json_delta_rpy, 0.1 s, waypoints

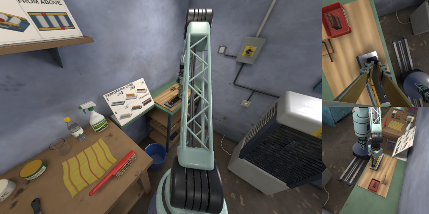R 532 -738 917, 0 0 -100, -91 41 0, 14. Base. Camera 36 147 1600, 50 -57 -65, -75 -66 0

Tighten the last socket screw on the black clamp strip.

{"arm": {"position": {"x": -0.3, "y": 0.2, "z": -1.0}, "rotation": {"roll": 0.0, "pitch": 0.0, "yaw": 37.7}}, "base": {"forward": 0.0, "left": -0.5, "turn_left": 0.0}}
